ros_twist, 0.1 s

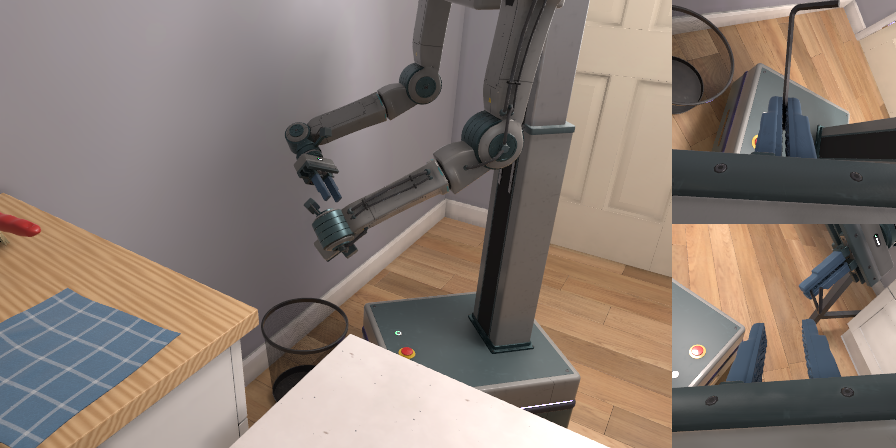R 389 -54 722, -28 84 -47, 79 48 39, 30. L 380 92 662, -28 -75 -60, -83 -12 54, 3. Camera 610 1221 1312, -16 -87 -46, -98 18 1

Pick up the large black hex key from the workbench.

right_twist: {linear: {x: -0.102, y: -0.096, z: 0.015}, angular: {x: -0.14, y: -0.14, z: 0.00}}
right_gripper: {position: 0.030}
left_twist: {linear: {x: 0.182, y: 0.131, z: 0.038}, angular: {x: 0.52, y: 0.36, z: 0.95}}
left_gripper: {position: 0.000}
